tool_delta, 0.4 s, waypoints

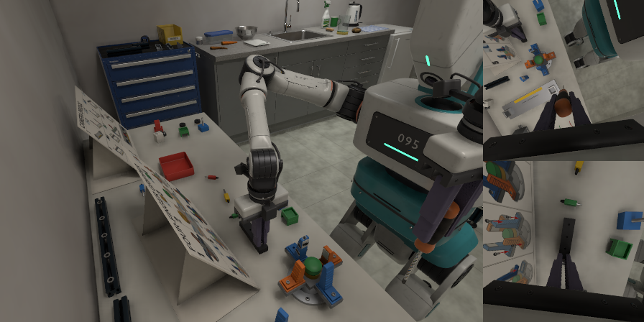R 39 603 481, 0 100 1, 88 0 47, 8. L 292 331 280, 0 100 0, 96 0 27, 30. Base. Camera 636, -1 57 82, 100 2 0

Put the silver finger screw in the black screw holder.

R502499501501501500518 L500500500499500500470 B500500500
